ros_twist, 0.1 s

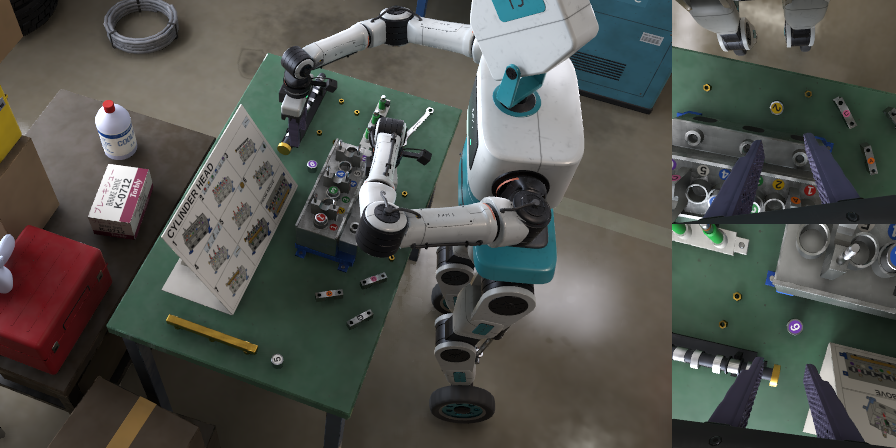R 549 -181 923, -1 0 -100, 18 98 -1, 50. L 326 52 970, 0 0 -100, -9 100 0, 50. Base. Camera 401 1168 2517, 1 -56 -83, -100 -8 4

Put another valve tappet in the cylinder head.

right_twist: {linear: {x: 0.000, y: 0.000, z: 0.000}, angular: {x: 0.00, y: 0.00, z: 0.00}}
right_gripper: {position: 0.050}
left_twist: {linear: {x: -0.060, y: -0.023, z: -0.238}, angular: {x: 0.00, y: 0.01, z: -0.23}}
left_gripper: {position: 0.050}
cmd_vel: {linear: {x: 0.000, y: 0.000}, angular: {z: 0.00}}
